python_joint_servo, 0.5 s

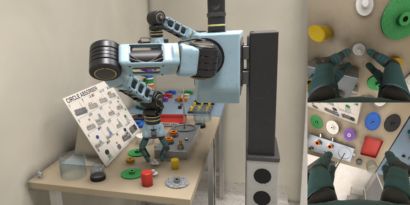R joints 84 74 -55 123 -75 115 -59, 363 -299 322, 1 0 -100, 34 -94 0, 112, tips 19 -66 131, 19 66 131, -19 66 131, -19 -66 131. L joints 98 27 -131 131 -110 58 126, 277 93 28, 0 0 -100, 95 32 0, 35, tips 19 26 131, 19 -25 131, -19 -26 131, -19 25 131. Torso joints 763. Base. Camera -75 1166 506, 30 -93 -23, -95 -29 -5
right.servo_j([1.468, 1.300, -0.963, 2.143, -1.307, 2.003, -1.023])
right.gripper.move(0.112)
right.move_thumb(0.019, -0.066, 0.131)
right.move_index(0.019, 0.066, 0.131)
right.move_middle(-0.019, 0.066, 0.131)
right.move_ring(-0.019, -0.066, 0.131)
left.servo_j([1.714, 0.476, -2.282, 2.286, -1.927, 1.008, 2.193])
left.gripper.move(0.035)
left.move_thumb(0.019, 0.026, 0.131)
left.move_index(0.019, -0.025, 0.131)
left.move_middle(-0.019, -0.026, 0.131)
left.move_ring(-0.019, 0.025, 0.131)
torso.move(0.763)
base.move(0.000, 0.000, 0.000)

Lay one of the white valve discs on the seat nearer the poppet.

left.servo_j([1.703, 0.473, -2.288, 2.277, -1.941, 1.004, 2.196])
left.gripper.move(0.026)
left.move_thumb(0.019, 0.021, 0.131)
left.move_index(0.019, -0.020, 0.131)
left.move_middle(-0.019, -0.020, 0.131)
left.move_ring(-0.019, 0.020, 0.131)
